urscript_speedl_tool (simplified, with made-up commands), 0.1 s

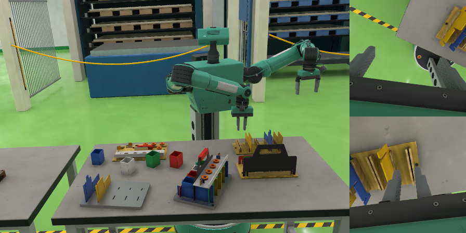R 334 663 1581, -1 100 -1, -100 -1 3, 24. L 722 505 1695, 0 100 0, -97 0 -25, 110. Base. Camera 815, -2 34 94, 100 5 0

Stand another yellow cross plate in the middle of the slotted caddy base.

right: speedl(in_tool([-0.075, -0.141, 0.009, -0.07, 0.00, -0.07]), a=5)
right: rq_move(200)
left: speedl(in_tool([0.000, 0.000, 0.000, 0.00, 0.00, 0.00]), a=5)
left: rq_move(0)
set_base([0.000, 0.000, 0.00])
